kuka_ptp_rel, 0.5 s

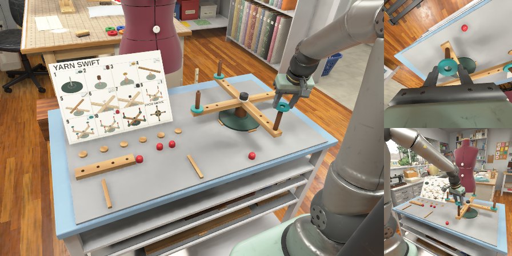R joints 12 5 -15 121 4 40 -6, 441 -187 218, 24 -9 -97, 38 92 0, 47. Torso joints 506. Base. Camera -119 446 714, 70 -36 -62, -42 -91 5

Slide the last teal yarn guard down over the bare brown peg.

PTP_REL {A1 0.24, A2 2.15, A3 0.22, A4 2.73, A5 1.03, A6 -5.23, A7 -0.94}
GRIP(37.3)
